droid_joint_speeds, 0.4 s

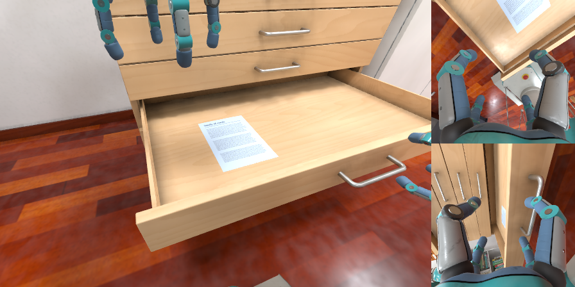R joints -42 3 21 130 -57 26 -56, 252 -424 401, 95 0 -31, -22 70 -68, 92, tips 0 -53 123, 52 0 124, 0 52 124, -52 0 124. L joints 115 20 -68 96 -91 97 16, 428 -63 554, -1 0 -100, 11 -99 0, 106, tips 0 60 123, 60 0 123, 0 -60 123, -60 0 123. Torso joints 18. Camera 163 -29 607, 72 -27 -64, -34 -94 0

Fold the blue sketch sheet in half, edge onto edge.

[0.03, 1.02, -0.34, 0.22, -0.73, -1.02, 1.13, 0.21, 0.000, 0.000, 0.000, 0.000, 0.000, 0.000, 0.000, 0.000, 0.000, 0.000, 0.000, 0.000, -0.06, 0.07, -0.04, -0.01, -0.06, -0.03, 0.11, 0.24, 0.000, 0.003, 0.002, -0.001, 0.000, 0.001, 0.000, 0.001, 0.001, 0.001, 0.000, 0.001, 0.001]
